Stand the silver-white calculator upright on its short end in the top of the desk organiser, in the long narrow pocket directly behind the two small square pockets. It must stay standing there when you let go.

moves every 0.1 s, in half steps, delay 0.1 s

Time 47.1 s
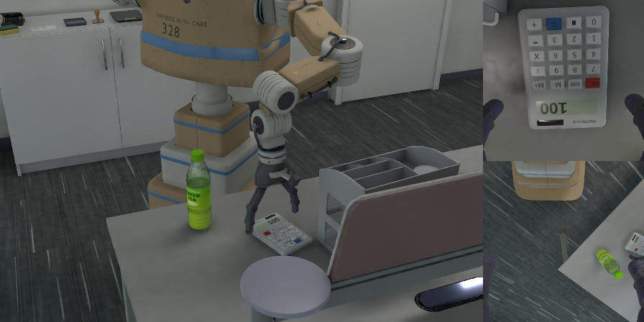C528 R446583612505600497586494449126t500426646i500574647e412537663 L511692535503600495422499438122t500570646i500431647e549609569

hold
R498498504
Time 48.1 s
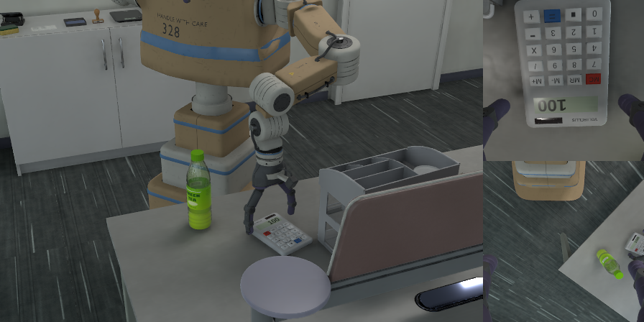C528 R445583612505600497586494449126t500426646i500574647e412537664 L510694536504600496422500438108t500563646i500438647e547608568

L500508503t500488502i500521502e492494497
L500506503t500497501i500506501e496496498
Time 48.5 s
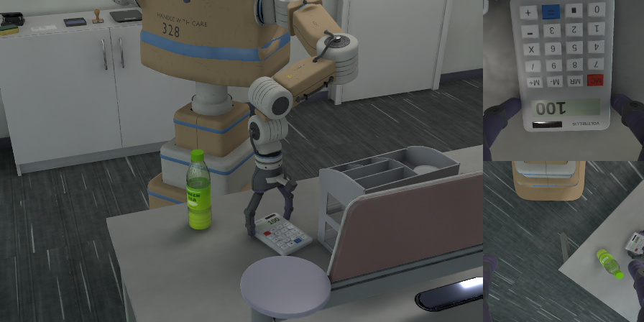C528 R445583612505600497586494449126t500426646i500574647e412537664 L510696536504600496422500438088t500555648i500451648e547608568

L500506503e493500498
L500508503i500497499e493500498
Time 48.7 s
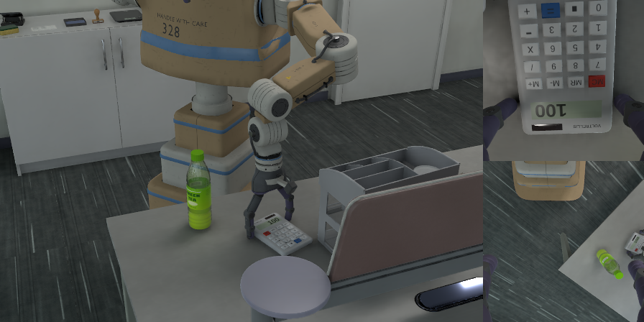C528 R445583612505600497586494449126t500426646i500574647e412537664 L510697536504600496422500438100t500560646i500443647e546607568

L500496503i500498500e497502500
hold
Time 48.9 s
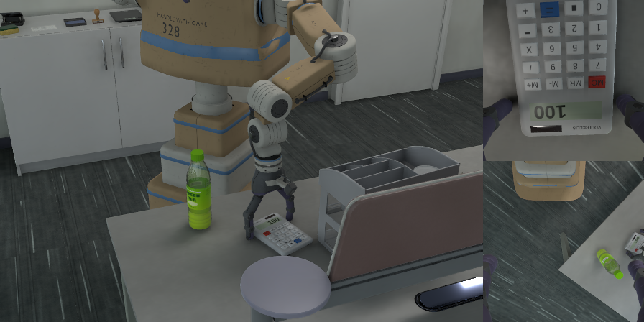C528 R445583612505600497586494449126t500426646i500574647e412537664 L510698536504600496422501438104t500561646i500440646e546607568

hold
Li500501500
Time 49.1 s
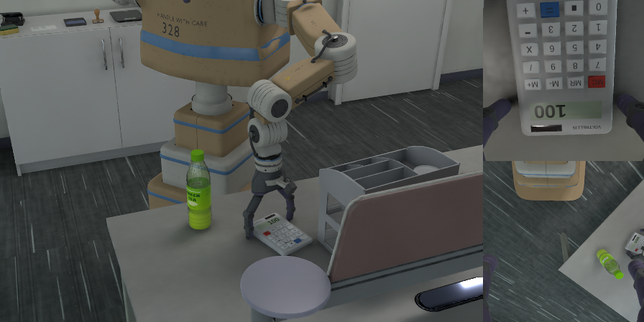C528 R445583612505600497586494449126t500426646i500574647e412537664 L510698536504600496422501438106t500561646i500439647e546607568

hold
hold
Lt500492500i500507500
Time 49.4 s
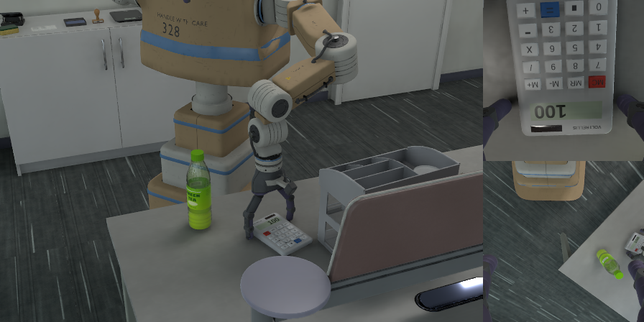C528 R445583612505600497586494449126t500426646i500574647e412537664 L510697536504600495422500438105t500561646i500440647e546607568

Lt500488500i500512500
Lt500489500i500512500
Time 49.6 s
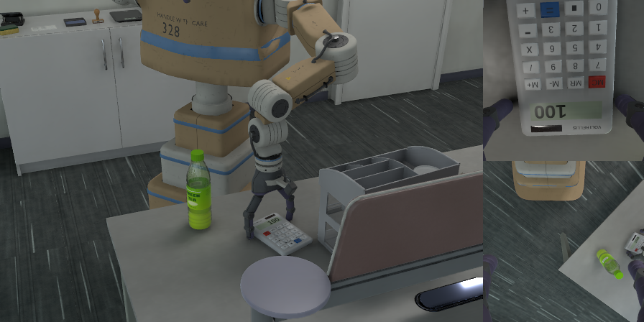C528 R445583612505600497586494449126t500426646i500574647e412537664 L510697536504600496422500438093t500555646i500445646e546607568

L500496503t500498501i500512500
Lt500506500i500502500
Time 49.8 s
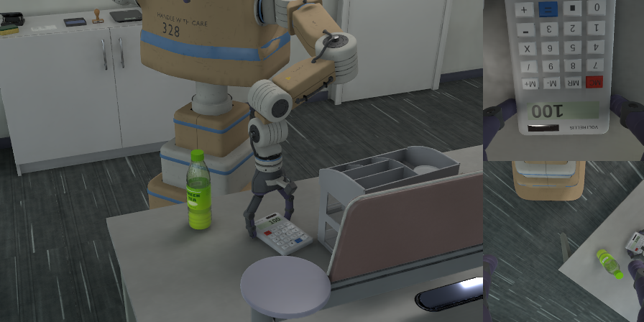C528 R445583612505600497586494449126t500426646i500574647e412537664 L510697536504600496422500438087t500552646i500448646e546607568

Lt500490501i500523499
Lt500471498i500541493
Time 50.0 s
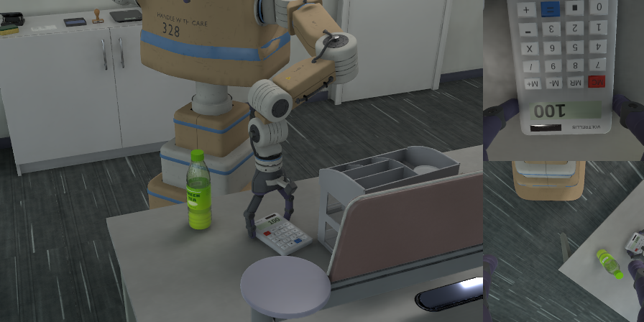C528 R445583612505600497586494449126t500426646i500574647e412537664 L510697536504600496422500438088t500555646i500450646e546607568

Lt500462495i500554484
L498494501
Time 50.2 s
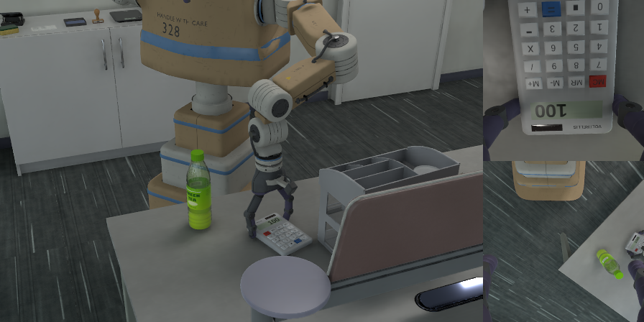C528 R445583612505600497586494449126t500426646i500574647e412537664 L510697536504600496422500438083t500553646i500453647e546607568

L492486497498500501500t500458492i500557480
L485476492495502504500i500556480e497480497
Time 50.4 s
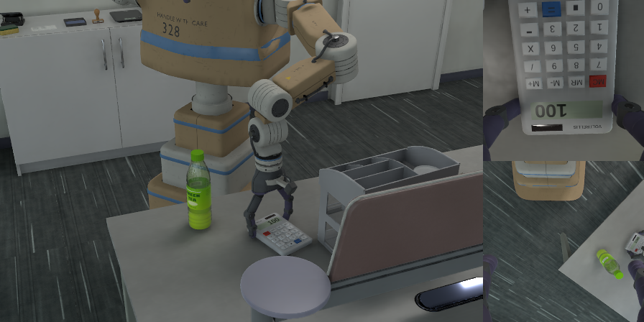C528 R445583612505600497586494449126t500426646i500574647e412537664 L510697536504600495422500438082t500552646i500454647e546607568

L481468490488502510500
L481460487482498518500t500459492
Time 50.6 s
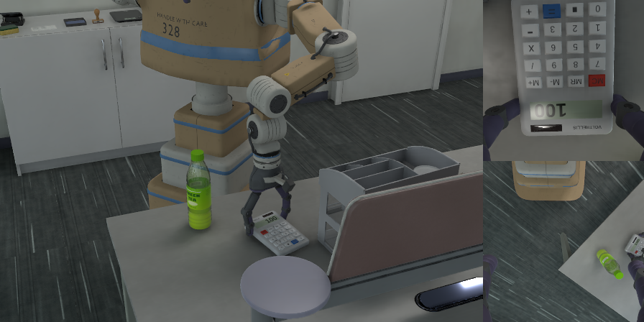C528 R445583612505600497586494449126t500426646i500574647e412537664 L507694535501600493421497439082t500552646i500453646e546605567

L481454484477496522500
L481452484474492525500
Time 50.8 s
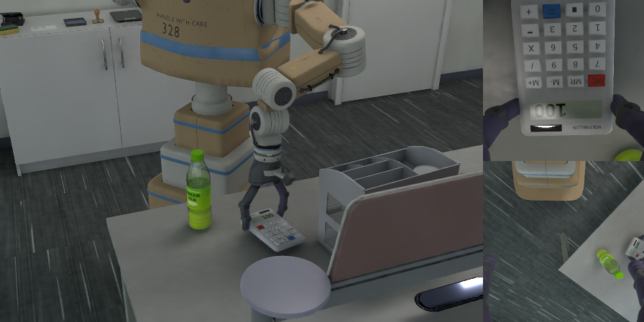C528 R445583612505600497586494449126t500426646i500574647e412537664 L505689532492598483423483439082t500552646i500453646e554603570

L484452485474490525500
L490452485474488525500
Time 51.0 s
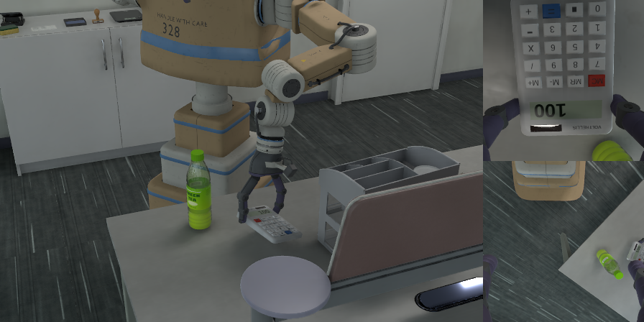C528 R445583612505600497586494449126t500426646i500574647e412537664 L503685531486596475426473438082t500552646i500453646e557603571

L491454487475484526500
L494456490477482525500
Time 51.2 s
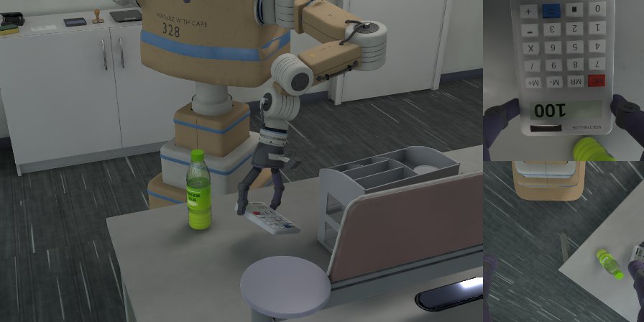C528 R445583612505600497586494449126t500426646i500574647e412537664 L502679528476590463435457437082t500552646i500453646e566602576

L497456487478482524500
L498456488480482525500
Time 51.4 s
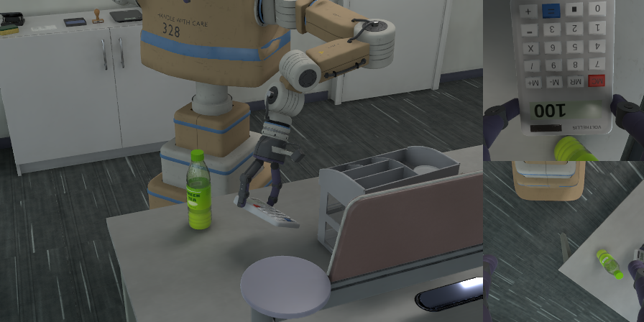C528 R445583612505600497586494449126t500426646i500574647e412537664 L501676527473586456441449437082t500552646i500453646e568602577

L499458490480482525500
L499458490480480525500
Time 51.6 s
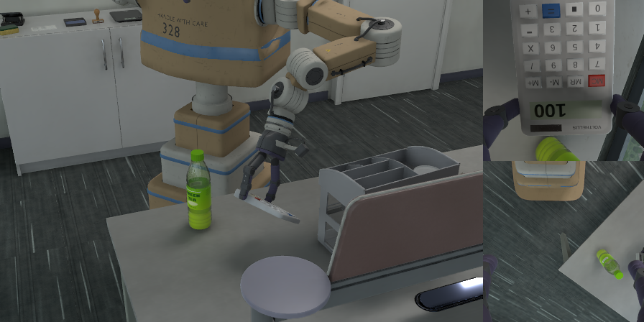C528 R445583612505600497586494449126t500426646i500574647e412537664 L501670524467577446454437438082t500552646i500453646e574602582

L502460490481480527500
L502460490481480527500
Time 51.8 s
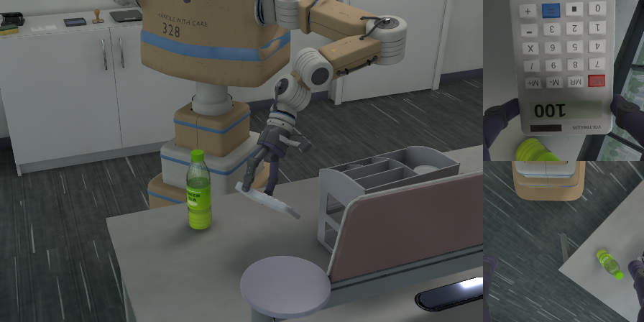C528 R445583612505600497586494449126t500426646i500574647e412537664 L501666523464570438466428440082t500552646i500453646e577602585

L505458490482478526500
L505458490484478527500
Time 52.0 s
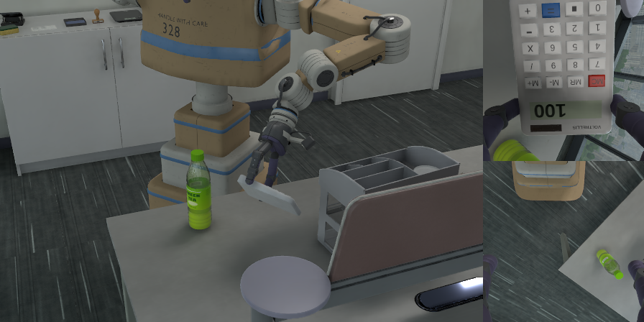C528 R445583612505600497586494449126t500426646i500574647e412537664 L502662521464562430478422442082t500552646i500453646e580602587

L505458490484480527500
L506460492484480527500
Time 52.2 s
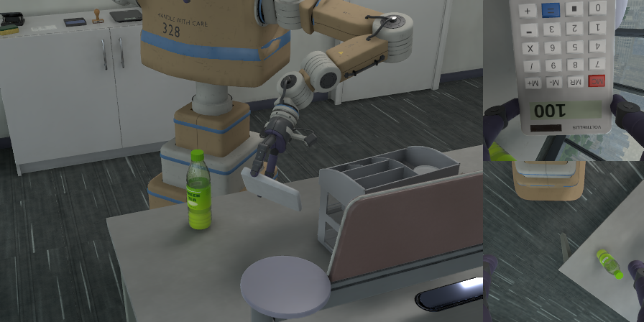C528 R445583612505600497586494449126t500426646i500574647e412537664 L502658520463554424491417446082t500551646i500453646e582602589

L508458491485478529500
L509458492486480530500
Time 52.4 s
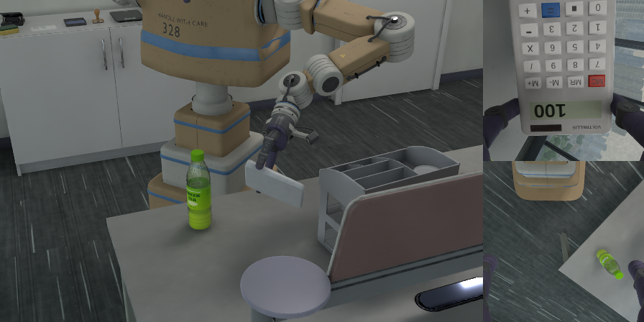C528 R445583612505600497586494449126t500426646i500574647e412537664 L503654519464547420501414449082t500551646i500453646e582602590

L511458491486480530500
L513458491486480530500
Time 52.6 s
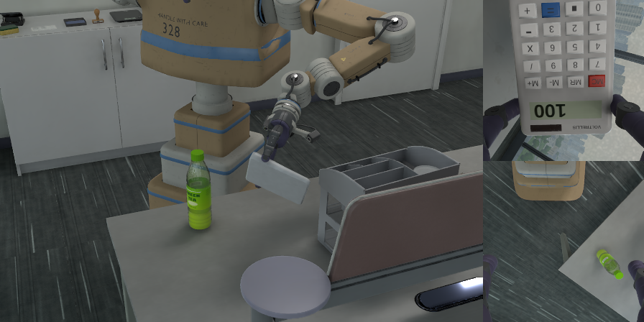C528 R445583612505600497586494449126t500426646i500574647e412537664 L504650517466540415514413453082t500551646i500453646e583602591

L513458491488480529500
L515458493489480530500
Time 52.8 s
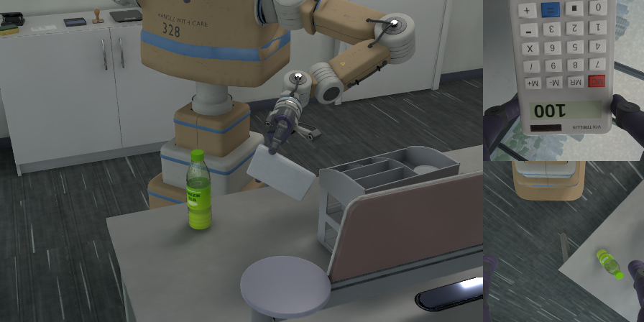C528 R445583612505600497586494449126t500426646i500574647e412537664 L507645516469530410531414460082t500551646i500453646e583604591

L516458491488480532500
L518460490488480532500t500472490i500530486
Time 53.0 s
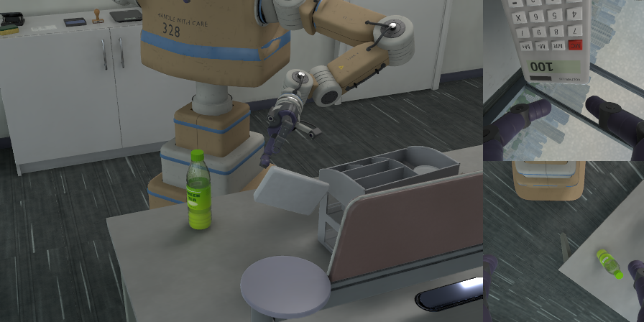C528 R445583612505600497586494449126t500426646i500574647e412537664 L508640515473524407543416466000t500515640i500501632e582605590

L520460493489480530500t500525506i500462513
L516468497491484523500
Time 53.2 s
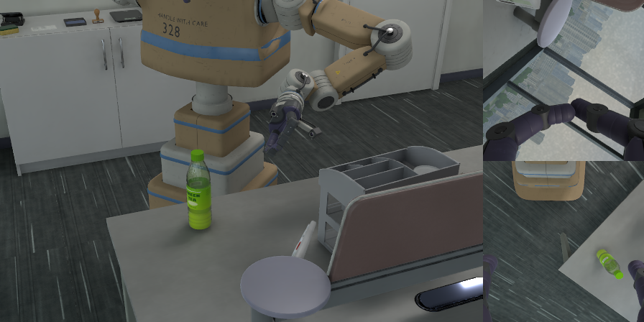C528 R445583612505600497586494449126t500426646i500574647e412537663 L511636514477517404555421473000t500515641i500499635e581608589

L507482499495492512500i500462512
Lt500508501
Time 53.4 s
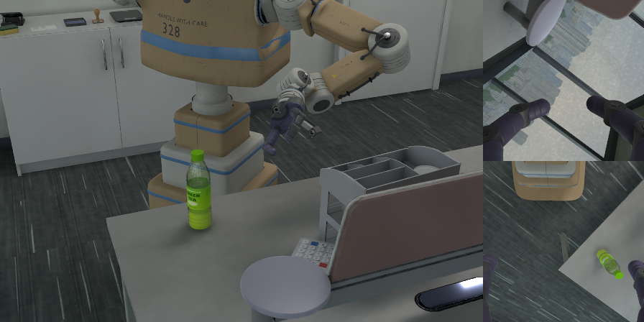C528 R445583612505600497586494449126t500426646i500574647e412537663 L512635513479515403559423476046t500535646i500473644e580609589

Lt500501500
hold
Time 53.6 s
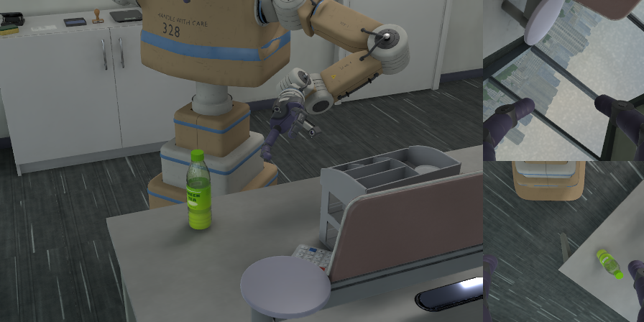C528 R445583612505600497586494449126t500426646i500574647e412537664 L512634513480514403560424476061t500539646i500462647e580609588

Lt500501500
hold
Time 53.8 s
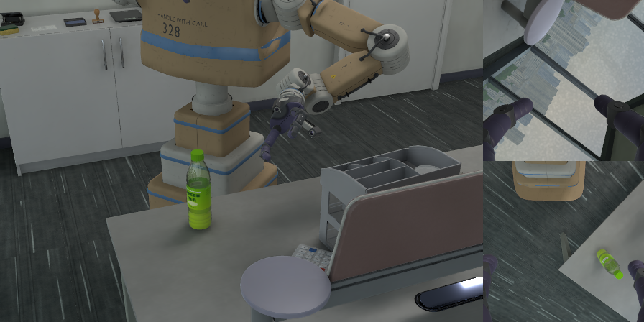C528 R445583612505600497586494449126t500426646i500574647e412537664 L512634513480514403560424476061t500539646i500461647e580609588

L498496504503498510500t500510500i500490500
L500496506509496535500t500522500i500478500
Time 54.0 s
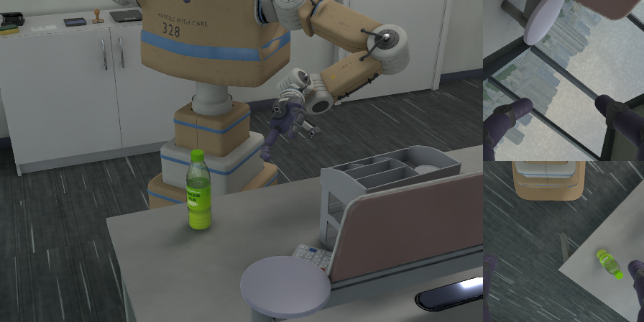C528 R445583612505600497586494449126t500426646i500574647e412537664 L512634513480515403563426476065t500542646i500460647e580609588

L500496506512492561500t500524500i500474500
L498498504516488584500t500516500i500481499
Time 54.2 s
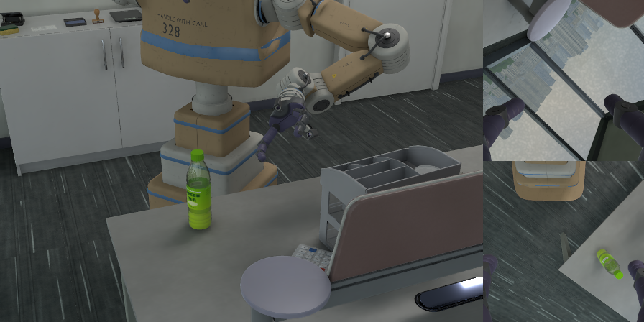C528 R445583612505600497586494449126t500426646i500574647e412537664 L512634513479514403578443475099t500559647i500443648e580609589

L497498503521484598500t500508499
L498496504523484604500
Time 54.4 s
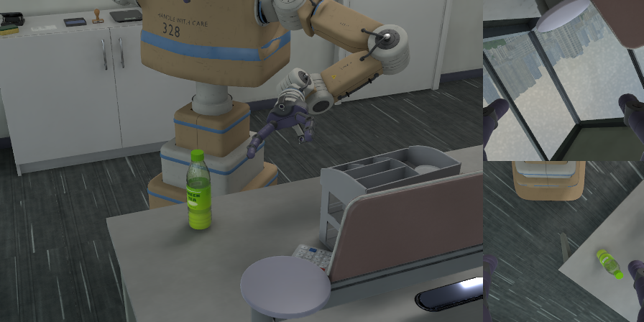C528 R445583612505600497586494449126t500426646i500574647e412537664 L512634513480514403592468476112t500564646i500435647e580609589

L500498506523484604500t500502500
L500496503521484605500
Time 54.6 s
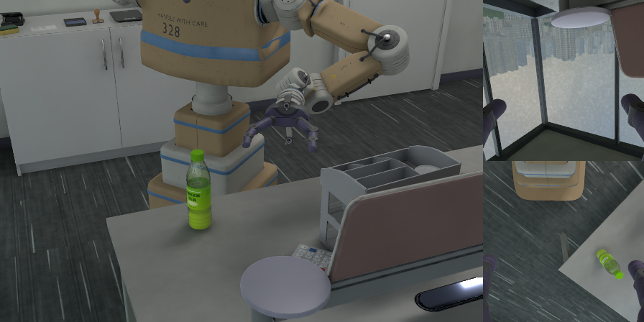C528 R445583612505600497586494449126t500426646i500574647e412537663 L512634513480515403598507481116t500566646i500434647e580610589

L498496504521484605500
L498496504520486604500
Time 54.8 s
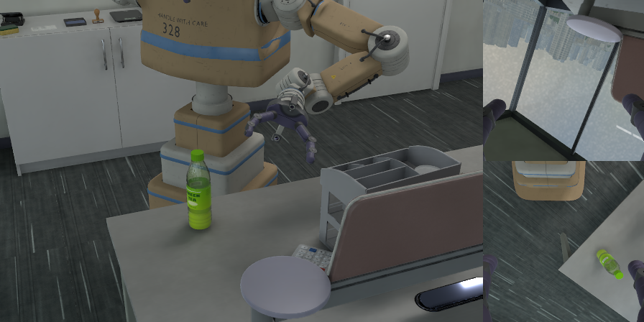C528 R445583612505600497586494449126t500426646i500574647e412537664 L512634513480514403588546489117t500567646i500434647e580610589

L498496504521484605500e499498498
L500498503523484604500
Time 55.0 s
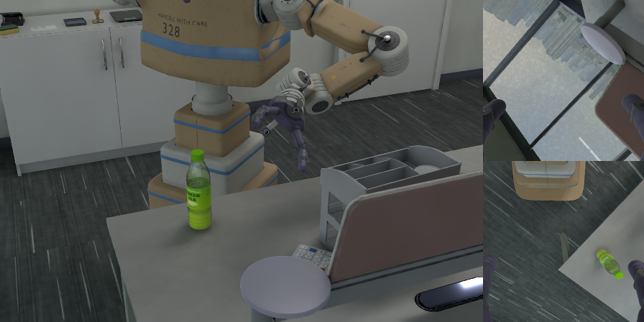C528 R445583612505600497586494449126t500426646i500574647e412537664 L512634513480514403563578498117t500567646i500434647e580610589

L498498504521486598500
L498496504518488589500
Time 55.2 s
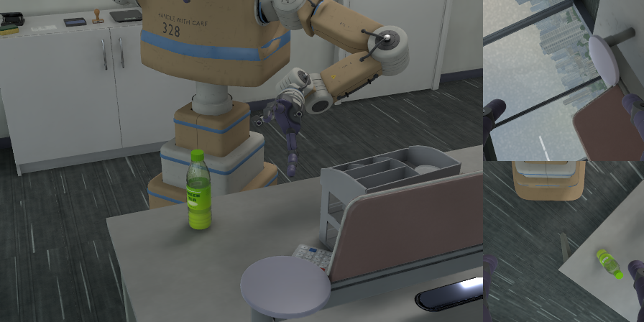C528 R445583612505600497586494449126t500426646i500574647e412537664 L512635513480515403520597511117t500567646i500434647e580610589

L498496504514490575500
L500496503512490561500
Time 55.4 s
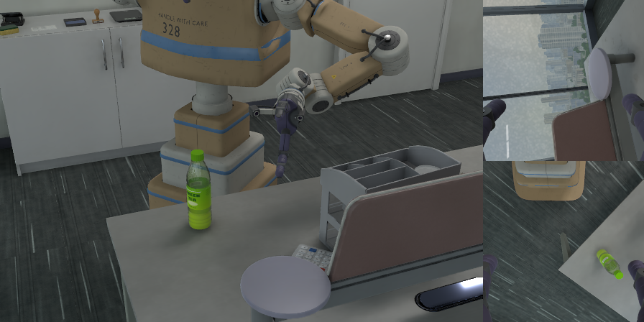C528 R445583612505600497586494449126t500426646i500574647e412537664 L512634513480514403490598516117t500567646i500434647e580610589

L498500501511490543500
L497506500512486526500
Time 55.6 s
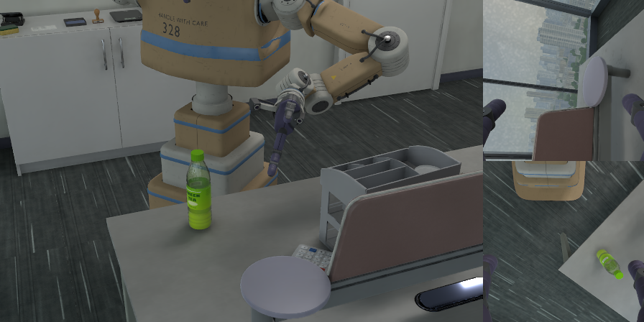C528 R445583612505600497586494449126t500426646i500574647e412537664 L512634513480514403476595519117t500567646i500434647e580611589

L495514497515482511500e472516477
L491518492518476506500
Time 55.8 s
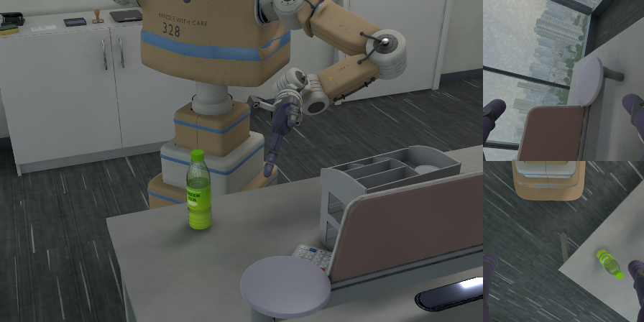C528 R445583612505600497586494449126t500426646i500574647e412537664 L512636512485518403467592522117t500567646i500434647e579612588

L492522491521474509500
L492526491522474510500
